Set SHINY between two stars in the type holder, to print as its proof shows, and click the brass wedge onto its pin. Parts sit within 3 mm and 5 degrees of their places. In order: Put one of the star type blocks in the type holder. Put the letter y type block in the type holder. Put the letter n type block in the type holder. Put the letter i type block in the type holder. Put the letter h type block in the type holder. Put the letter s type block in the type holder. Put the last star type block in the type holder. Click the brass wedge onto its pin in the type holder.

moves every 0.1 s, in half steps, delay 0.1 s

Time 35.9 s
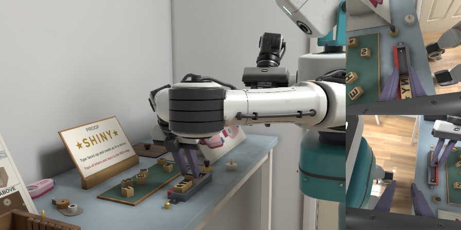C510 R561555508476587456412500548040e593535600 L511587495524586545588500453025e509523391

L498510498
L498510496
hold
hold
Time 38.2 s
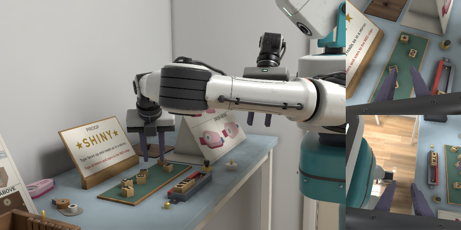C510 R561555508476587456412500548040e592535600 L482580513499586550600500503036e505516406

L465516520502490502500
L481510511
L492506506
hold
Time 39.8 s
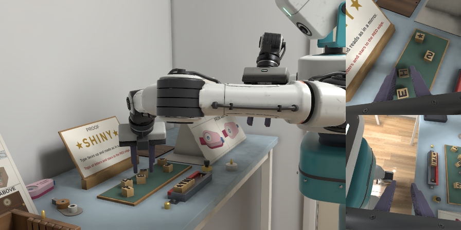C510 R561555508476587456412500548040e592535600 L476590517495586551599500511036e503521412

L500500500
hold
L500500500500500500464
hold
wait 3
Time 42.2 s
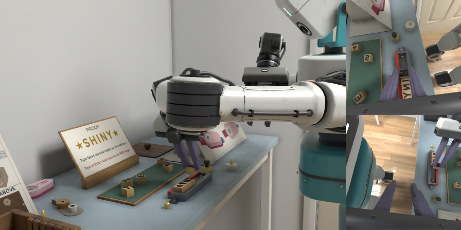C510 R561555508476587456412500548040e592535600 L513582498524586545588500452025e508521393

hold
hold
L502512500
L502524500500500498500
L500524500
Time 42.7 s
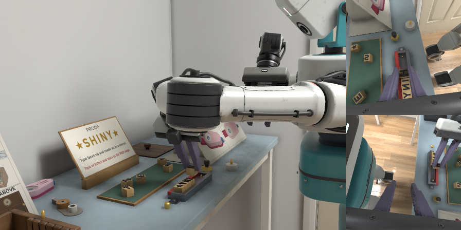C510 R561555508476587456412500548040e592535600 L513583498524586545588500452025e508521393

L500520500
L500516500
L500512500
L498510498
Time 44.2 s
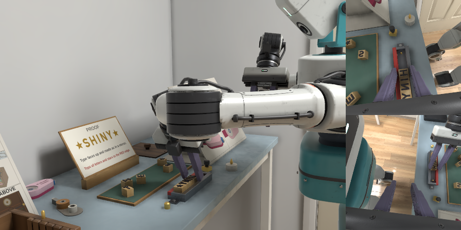C510 R561555508476587456412500548040e592535600 L512589497525586545588500452036e508524393

L500476500
L496458506496490500500
L489446517490472501500
L482454529484454501500
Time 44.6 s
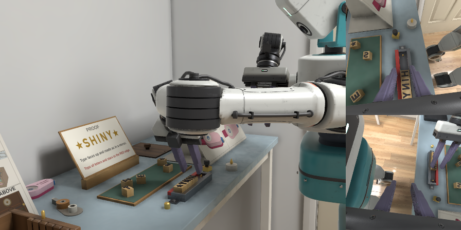C510 R561555508476587456412500548040e592535600 L512583498522587545591499458036e508522393

L476478537482440501500e491448550
L474496541484432501500e493448560
L473500543488430503500e496450564
L472502540492428504500
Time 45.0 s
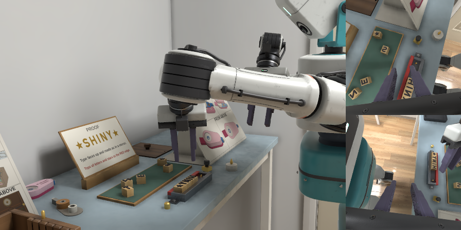C510 R561555508476587456412500548040e592535600 L507579507502592539600497503036e506511404

L472500540496428506500
L472500540500428508500
L473502543506428508500
L471506544509430511500
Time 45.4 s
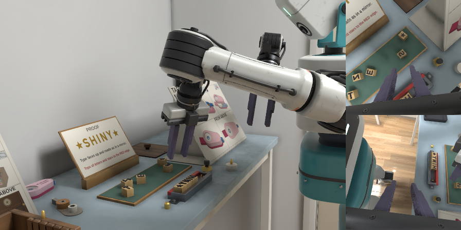C510 R561555508476587456412500548040e592535600 L501579516478593531584502554036e507502419

L469508546511434511500
L471510542512446509500
L478514535510466507500e509502555
L485514523506482504500
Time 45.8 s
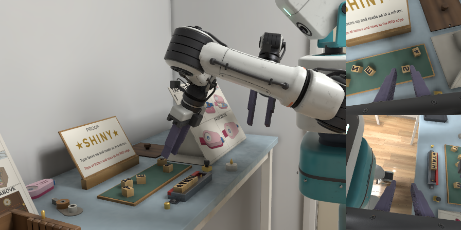C510 R561555508476587456412500548040e592535600 L494581525460588524553501585036e509501436

L491508512
hold
L500500502
hold
hold
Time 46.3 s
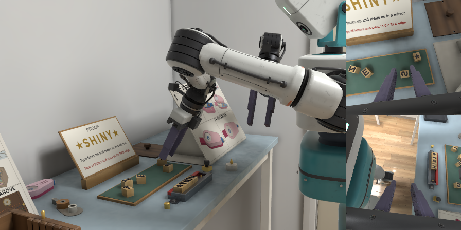C510 R561555508476587456412500548040e593535600 L493582528458587523549500587036e509501441

hold
L500512498
L500522498
L500530500
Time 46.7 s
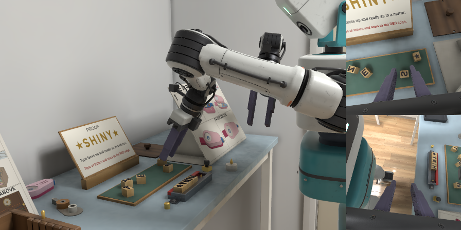C510 R561555508476587456412500548040e593535600 L493584528458587524549500587036e509502441

L502530500
L500524500
L500518500
hold
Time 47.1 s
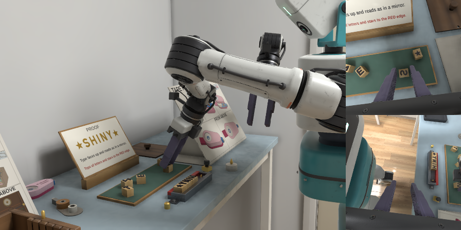C510 R561555508476587456412500548040e593535600 L493590528458587524549500587036e509505442

hold
L502500500
hold
L500500500500500500464
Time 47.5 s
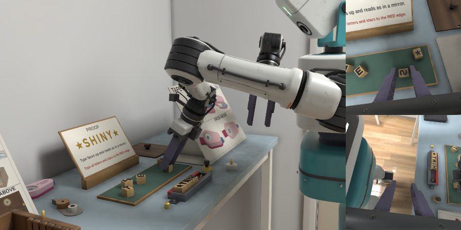C510 R561555508476587456412500548040e593535600 L493590528458587524549500587036e508506442

hold
hold
hold
hold
hold
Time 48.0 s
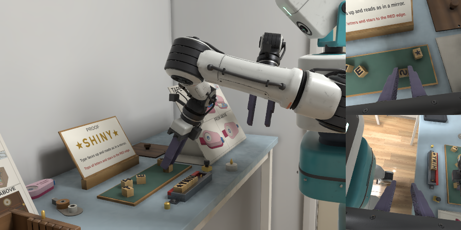C510 R561555508476587456412500548040e593535600 L493590528458587524549500587025e508506442

L500498500
L500484500
L500466498500502500500
L509450490496518498500
L517444483490536493500
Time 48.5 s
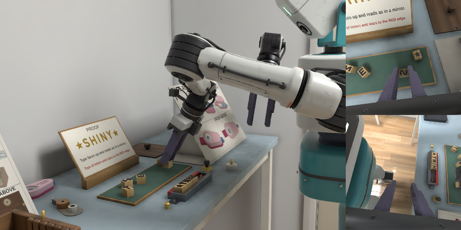C510 R561555508476587456412500548040e593535600 L493585527458588524551500586025e509504441

L523460475488552491500
L528486468487564489500
L530498466489570489500e490512435
L530500466494572492500
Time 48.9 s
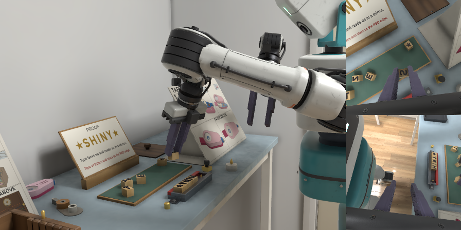C510 R561555508476587456412500548040e593535600 L499579521476592530582503558025e507501429

L532500466498572492500
L530504466500572494500
L530504466506572496500
L532504464510570497500
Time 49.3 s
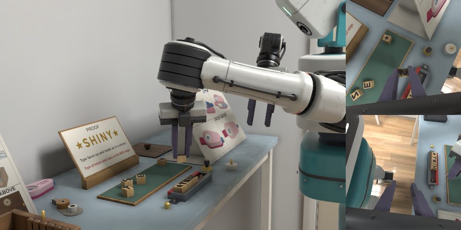C510 R561555508476587456412500548040e593535600 L505579514499593537600499507025e505507415

L534506462514568497500
L534510462514562497500
L530512468512544499500
L523514475508528500500
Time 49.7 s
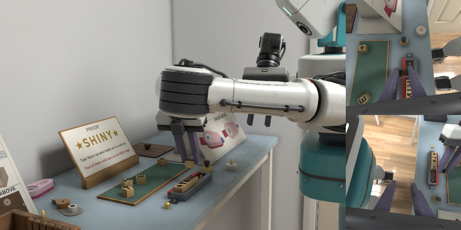C510 R561555508476587456412500548040e593535600 L513580505520588542592499460025e505517403

L513510485504514500500
L506506492
hold
hold
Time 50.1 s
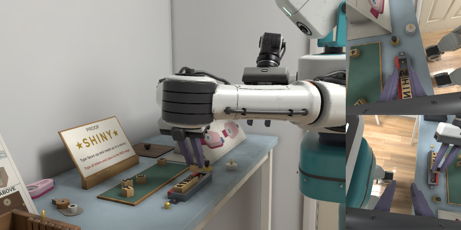C510 R561555508476587456412500548040e593535600 L515582502523587543588500452025e506520399

hold
L498512500
L498524500e500500500
L500526500e500500500
L500520500e500506500
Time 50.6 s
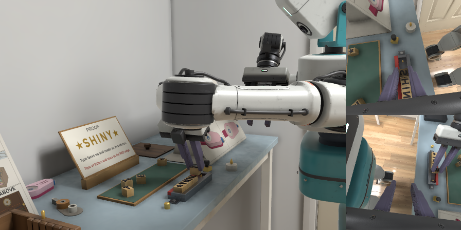C510 R561555508476587456412500548040e592535600 L515585502524587543588500452025e506521399

L500516500e500508500
L500514500e498506502
L498510498e500504498
L498510496e500506500
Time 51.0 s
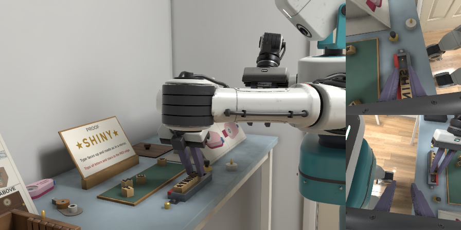C510 R561555508476587456412500548040e592535600 L515589502524587543588500452025e506522399

hold
hold
L500502500
hold
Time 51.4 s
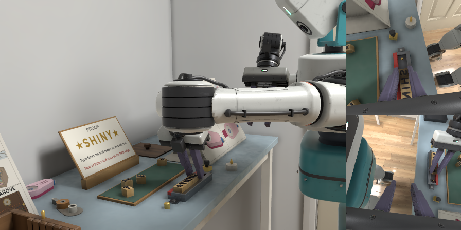C510 R561555508476587456412500548040e593535600 L515590502523587543588500452025e506523399

L500502500500500500511
hold
hold
hold
L500496500
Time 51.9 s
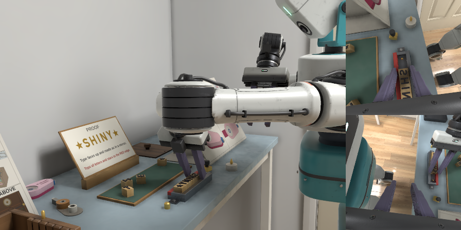C510 R561555508476587456412500548040e593535600 L515590502523587543588500452036e506523399

L500480500
L498464504
L485450523500498500500
L471448548500494500500
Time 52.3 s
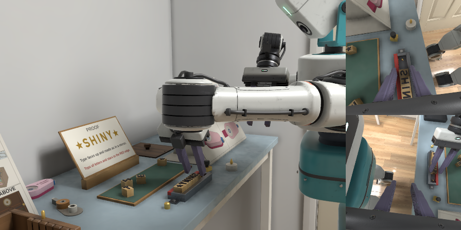C510 R561555508476587456412500548040e593535600 L515586502523587543588500452036e506521399

L458466576502492500500
L446490593502492500500
L442502599502490498500
L440504601504490498500e496506598
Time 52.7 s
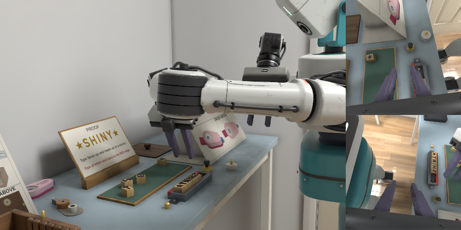C510 R561555508476587456412500548040e593535600 L506579517521587544590500457036e503519413

L442506597504490500500
L447510589504492502500
L458516570504494502500
L471518546
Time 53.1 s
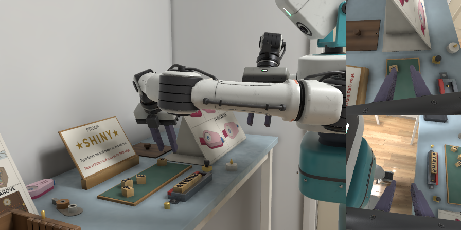C510 R561555508476587456412500548040e592535600 L494580538520586547593499463036e504521435

L485512525
L491506512
hold
hold
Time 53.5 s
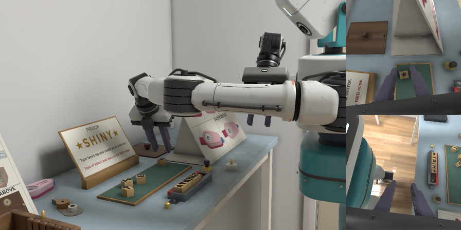C510 R561555508476587456412500548040e592535600 L490582545519586548593500464036e506523443

hold
L500510498
L500522498
L498530498
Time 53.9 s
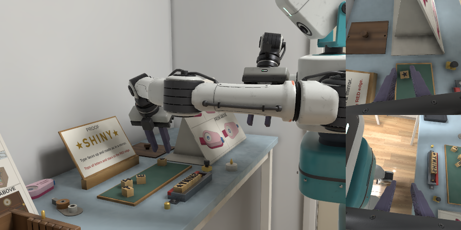C510 R561555508476587456412500548040e592535600 L489583545518585549593500464036e505524443

L498530500
L500526500
L502518500
L500510500
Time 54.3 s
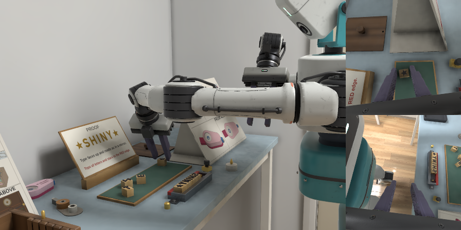C510 R561555508476587456412500548040e592535600 L489589545518585548593500464036e505527443

hold
hold
hold
L500498500500498500464
hold
